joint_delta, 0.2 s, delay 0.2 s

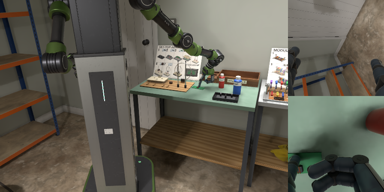R joints 62 41 30 28 -91 55, 377 -692 763, -8 -7 -99, -50 -86 10, 38, tips 0 -77 145, 12 -22 98, -12 -22 97. L joints 1 -50 137 1 -67 -2, 316 221 901, 87 0 -50, -50 0 -87, 126, tips 0 75 145, 12 -74 147, -12 -74 147. Torso joints 657. Base. Camera -1258 -238 1367, 93 3 -37, 1 -100 -6

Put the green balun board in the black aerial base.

R504467616499427535499t500501501i500500500m500500500 L503500500501500497500t500500500i500500500m500500500 B500500500
